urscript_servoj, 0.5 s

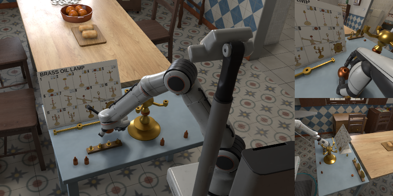R joints -52 32 111 -80 52 145, 548 377 796, 28 25 -93, 69 -73 1, 28, tips 23 32 155, 24 101 157, 9 62 94, -14 60 84, -31 58 76. Torso joints 462. Camera -686 578 1975, 75 -24 -62, -27 -96 5
servoj([-0.9033, 0.5579, 1.9309, -1.4029, 0.9090, 2.5293])
rq_move(202)
set_thumb([0.023, 0.032, 0.155])
set_index([0.024, 0.101, 0.157])
set_middle([0.009, 0.062, 0.094])
set_ring([-0.014, 0.060, 0.084])
set_little([-0.031, 0.058, 0.076])
set_torso([0.462])

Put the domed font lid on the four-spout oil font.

servoj([-0.9292, 0.3958, 1.8003, -1.2215, 1.2686, 2.2073])
rq_move(230)
set_thumb([0.024, 0.046, 0.151])
set_index([0.026, 0.087, 0.152])
set_middle([0.009, 0.063, 0.091])
set_ring([-0.015, 0.061, 0.081])
set_little([-0.031, 0.058, 0.075])
